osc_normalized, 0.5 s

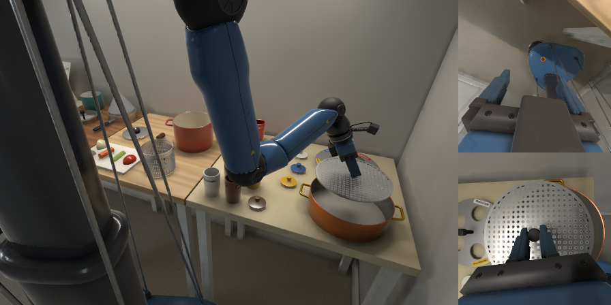R 307 -637 145, -9 -49 -87, -99 17 0, 23. L 232 247 124, 0 0 -100, 0 -100 0, 94. Base. Camera -378 -266 627, 85 4 -53, 5 -100 1

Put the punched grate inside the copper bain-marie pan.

[-0.243, 0.058, -0.108, 0.000, 0.000, 0.000, 0.72, 0.000, 0.000, 0.000, 0.000, 0.000, 0.000, -1.00, 0.000, 0.000, 0.000]
